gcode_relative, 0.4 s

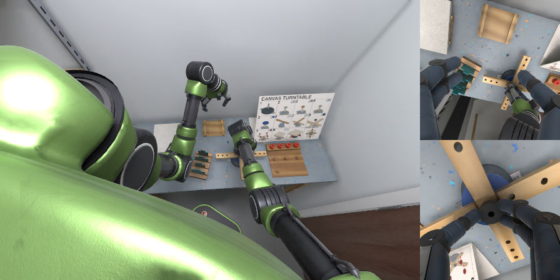R 502 83 95, -1 6 -100, -24 97 6, 21, tips 0 -20 145, 12 18 146, -12 19 146. L 537 292 334, 5 9 -99, 71 -71 -2, 74, tips 0 46 145, 12 -45 147, -12 -45 147. Base. Camera 88 37 978, 39 24 -89, 53 -85 0

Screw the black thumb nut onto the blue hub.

T1 G91 G1 X-2.3 Y0.3 Z0.7 A-0.1 B0.2 C-39.5 S6.1
T1 M100 (thumb) 0.0 2.1 -1.0
T1 M100 (index) 0.0 -2.1 -0.5
T1 M100 (middle) 0.0 -1.5 -0.5
T2 G91 G1 X0.0 Y0.0 Z0.0 A0.0 B0.0 C0.0 S73.9
